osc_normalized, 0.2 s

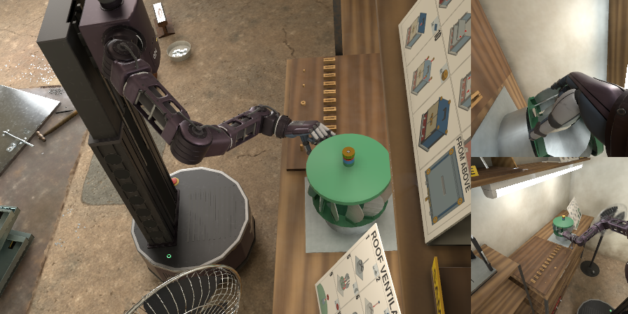R 580 -318 131, 53 -57 -63, 80 8 60, 61, tips 13 -11 103, 13 88 104, 6 37 63, -8 34 56, -18 32 50. Base. Camera 531 -1294 1356, -13 62 -77, 98 -2 -18

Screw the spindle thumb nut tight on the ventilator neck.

[0.013, -0.051, -0.006, 0.000, 0.000, 0.000, -0.49, 0.000, 0.000, 0.000, 0.000, 0.000, 0.000, 0.000, 0.000, 0.000, 0.000, 0.000, 0.000, 0.000, 0.000, 0.000, 0.000, 0.000, 0.000]
